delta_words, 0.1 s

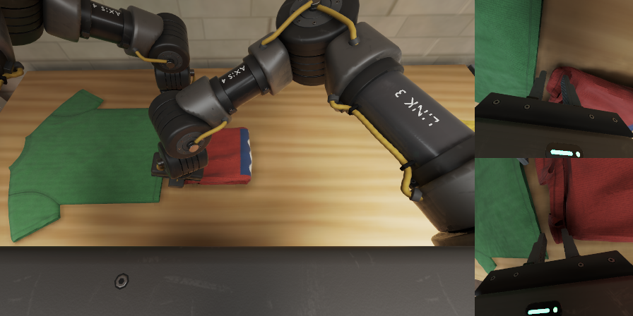R -166 544 258, -32 92 24, 95 33 2, 30. L -171 549 395, -12 99 -11, 99 12 2, 30. Base. Head 0 60. Camera 578, 0 87 50, 100 0 0

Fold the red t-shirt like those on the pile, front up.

R left 11 tipleft 2 L left 12 near 1 tipleft 2 B500500500 E499500
